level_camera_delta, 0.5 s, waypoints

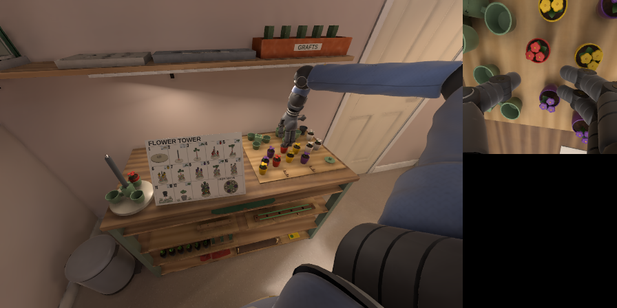R 298 524 770, -2 98 18, 14 18 -97, 52, tips 0 -38 177, 15 37 179, -15 36 178. Base. Head -25 39. Camera 647, 0 63 77, 100 0 0

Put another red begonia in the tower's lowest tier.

R525515526500500502500t500501500i500500500m500500500 B500500500 E501500
